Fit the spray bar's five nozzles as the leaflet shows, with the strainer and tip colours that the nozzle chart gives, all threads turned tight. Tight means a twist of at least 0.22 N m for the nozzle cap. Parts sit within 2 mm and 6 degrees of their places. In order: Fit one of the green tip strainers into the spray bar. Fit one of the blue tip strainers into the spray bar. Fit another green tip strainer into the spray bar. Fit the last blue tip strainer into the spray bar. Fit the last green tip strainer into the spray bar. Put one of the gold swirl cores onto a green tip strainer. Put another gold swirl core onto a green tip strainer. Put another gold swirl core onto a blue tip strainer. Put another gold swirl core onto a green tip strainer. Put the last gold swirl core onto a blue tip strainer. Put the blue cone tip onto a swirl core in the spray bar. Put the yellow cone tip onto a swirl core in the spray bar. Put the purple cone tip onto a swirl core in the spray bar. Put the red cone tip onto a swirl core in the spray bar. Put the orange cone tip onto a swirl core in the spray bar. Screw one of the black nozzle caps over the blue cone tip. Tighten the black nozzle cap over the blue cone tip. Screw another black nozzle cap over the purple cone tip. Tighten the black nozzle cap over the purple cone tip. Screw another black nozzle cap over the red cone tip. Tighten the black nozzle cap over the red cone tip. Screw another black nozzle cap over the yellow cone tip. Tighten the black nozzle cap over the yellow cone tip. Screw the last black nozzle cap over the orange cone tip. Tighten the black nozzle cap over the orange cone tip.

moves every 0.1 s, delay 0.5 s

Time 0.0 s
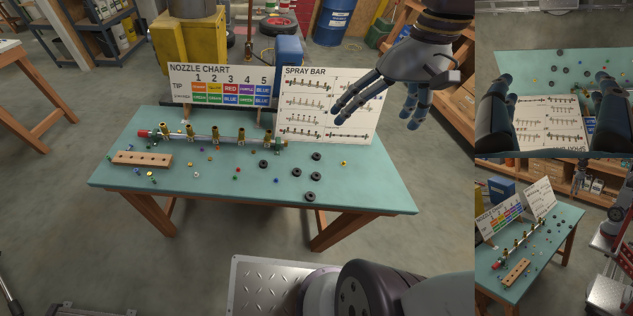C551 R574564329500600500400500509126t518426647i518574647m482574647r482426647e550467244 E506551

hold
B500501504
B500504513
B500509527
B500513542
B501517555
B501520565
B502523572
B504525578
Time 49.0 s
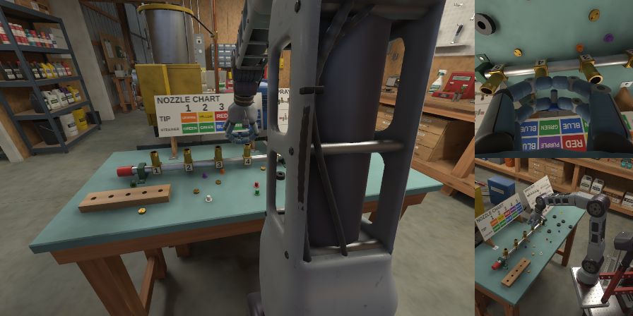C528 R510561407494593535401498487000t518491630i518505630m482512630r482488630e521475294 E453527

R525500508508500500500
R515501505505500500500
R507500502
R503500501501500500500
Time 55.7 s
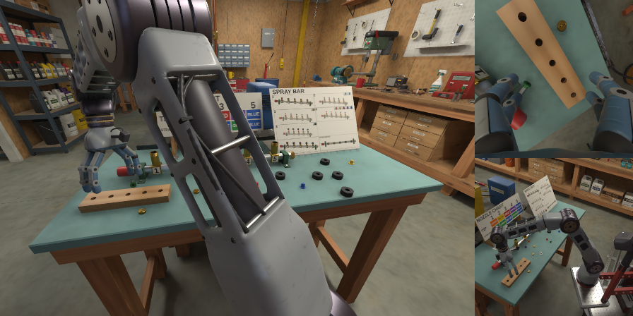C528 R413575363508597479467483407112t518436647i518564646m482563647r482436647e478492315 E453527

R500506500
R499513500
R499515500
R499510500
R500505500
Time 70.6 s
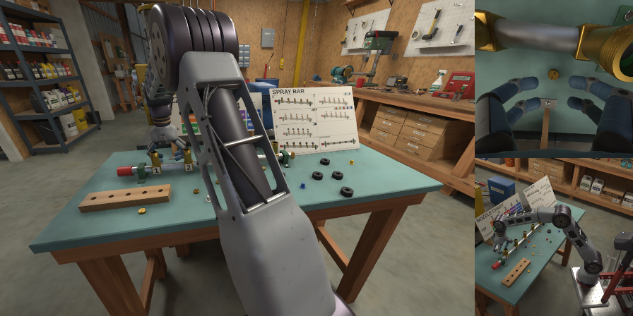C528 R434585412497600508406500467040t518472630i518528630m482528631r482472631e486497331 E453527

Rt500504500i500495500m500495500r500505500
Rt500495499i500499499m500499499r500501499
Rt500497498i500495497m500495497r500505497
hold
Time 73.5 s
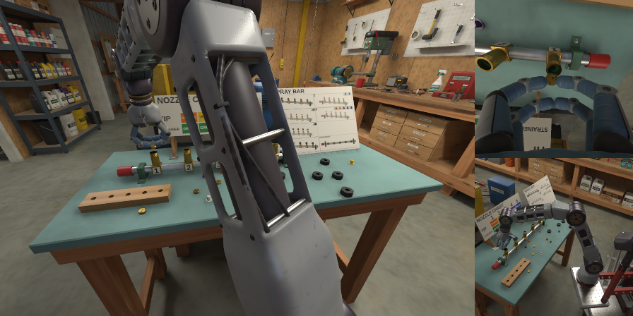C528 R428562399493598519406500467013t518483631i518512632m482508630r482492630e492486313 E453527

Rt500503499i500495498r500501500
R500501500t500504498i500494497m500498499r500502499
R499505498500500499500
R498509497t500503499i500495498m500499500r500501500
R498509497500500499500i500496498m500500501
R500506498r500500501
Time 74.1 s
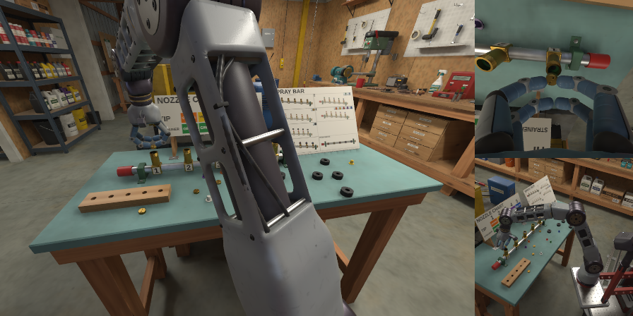C528 R428562398493598519406500467013t518483631i518512631m482508630r482492630e492486313 E453527

R500503499m500501500
R500502499t500502499r500499500
R500501499i500497498
hold
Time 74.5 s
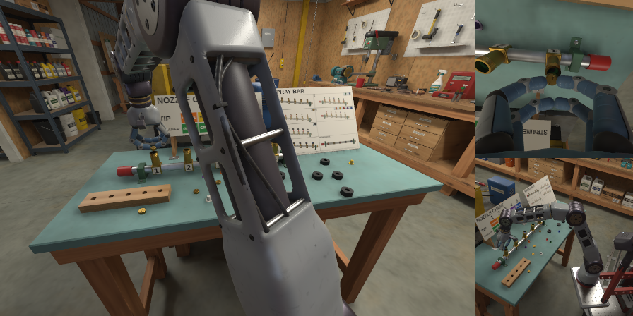C528 R428564398494598519406501467012t518483631i518512632m482507629r482493629e491486313 E453527

R500501500497500499500
R500503500494500498500
R500504501492500497500
R499502502492500497500
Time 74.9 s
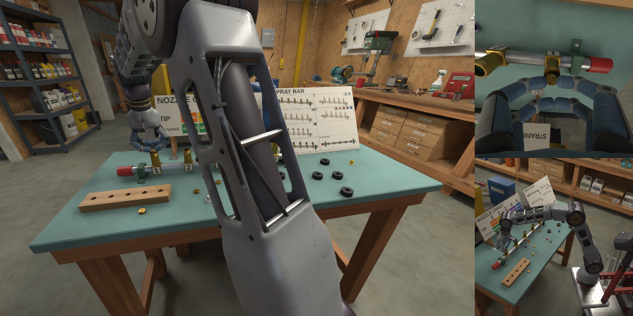C528 R428566397494598519406501467012t518483632i518512632m482508630r482492630e491486313 E453527

R499502502494500498500
R500501501i500497499
hold
hold
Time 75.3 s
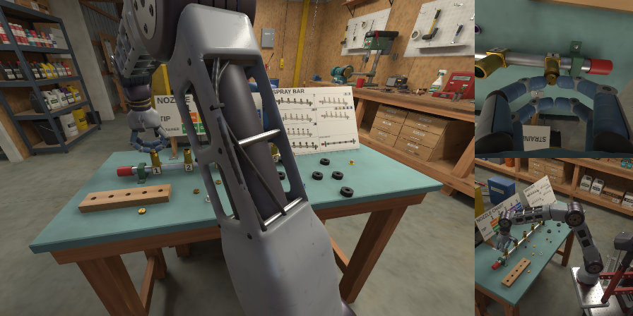C528 R428567397496599515406501467012t518483632i518512631m482508630r482492630e490487315 E453527

hold
Rt500501499i500499499
Rt500499500i500500499
Ri500501500m500501500r500499500
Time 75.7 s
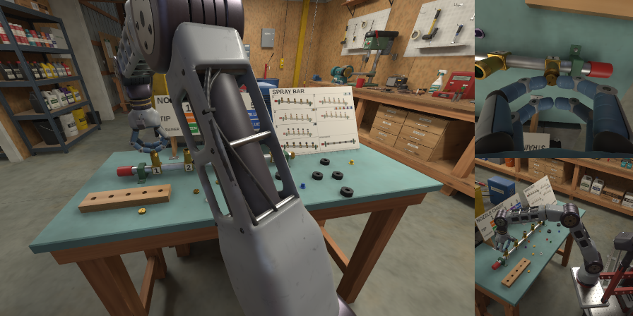C528 R428567397499600508406501467012t518483632i518512631m482508630r482492630e487490319 E453527

hold
Rt500498499i500504500m500506500r500494500
Rt500496499i500507499m500509500r500491500
Rt500493499i500510499m500512500r500488500
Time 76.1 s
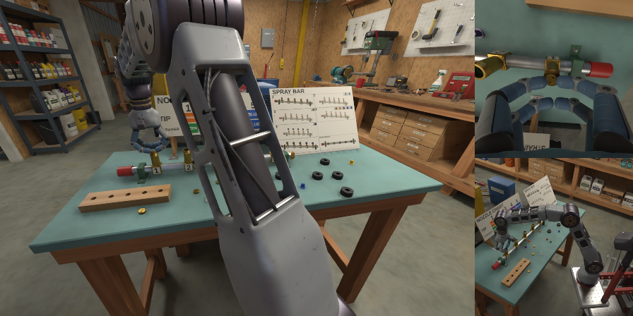C528 R428567397498600508406501467012t518483632i518512632m482508630r482492630e487490319 E453527

Rm500510501r500490501
Rt500498500r500493500
hold
Ri500501500
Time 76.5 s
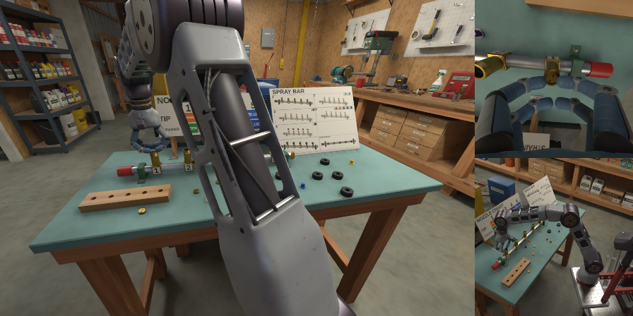C528 R428567397498600508406501467016t518482631i518514631m482511630r482489630e487490319 E453527

Rt500501500m500501500
hold
hold
R502498490499500500500t500499500i500502500m500502500r500499500
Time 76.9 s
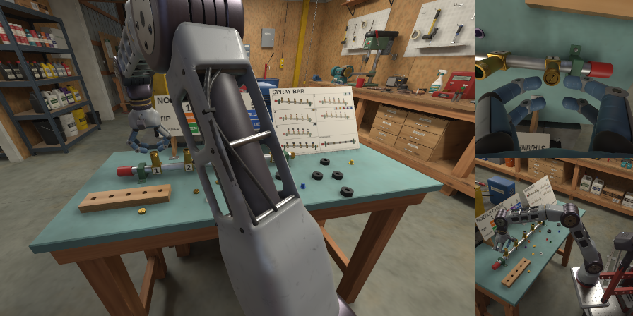C528 R428567397498600508406501467030t518476631i518522630m482522630r482478631e487490319 E453527

R505495477t500495500i500505500m500505500r500495500
R507493461497500499500i500506500m500505500
R509493451496500498500t500496500i500504500m500504500
R509497445495500498500r500498500
R509501443495500499500
R508510444494500499500
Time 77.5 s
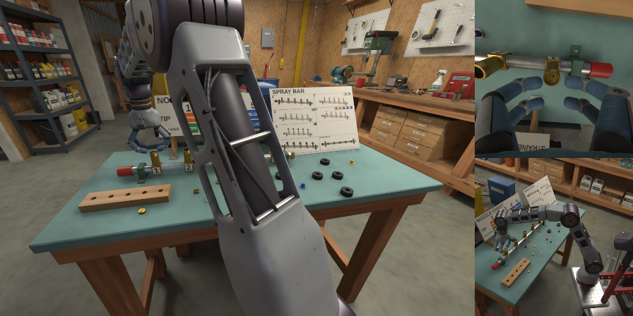C528 R429567395498600507406501467031t518477631i518523631m482524631r482476630e489488316 E453528

R508517445494500498500
R507528451495500498500
R507534457496500499500
R506534465496500499500
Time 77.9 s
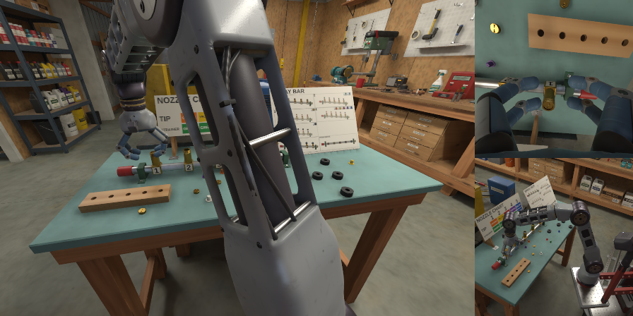C528 R432565375500600502406501467040t518472631i518528631m482528631r482472630e496481304 E453527

R505529472
R502520481498500500500
R502512489
R501506495
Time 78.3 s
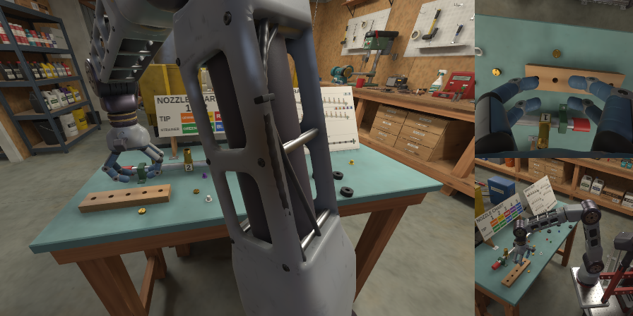C528 R435572356502600496406501467041t518472631i518528631m482528631r482472630e499478297 E453527

hold
hold
R500500500
hold
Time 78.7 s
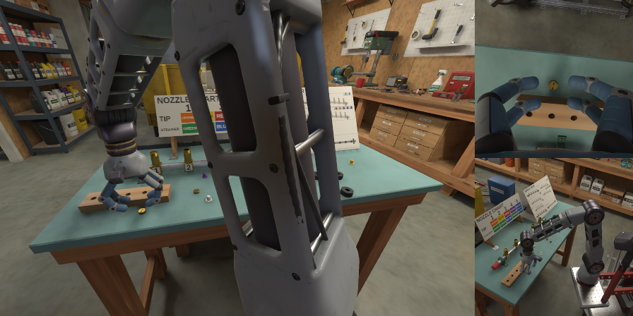C528 R437583344503600493406500467041t518472631i518528631m482528631r482472630e500478294 E453527

hold
R502506498
R504512496
R504514496
R502510498
R501506500
R500503500
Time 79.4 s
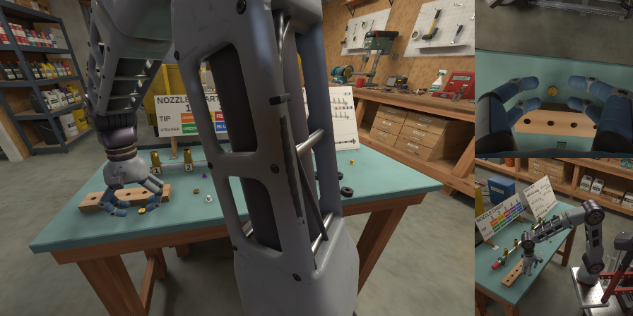C528 R437585343503600492406500467041t518472631i518528631m482528631r482472630e500478294 E453527

hold
hold
hold
Rt500505500i500496500m500496500r500503500
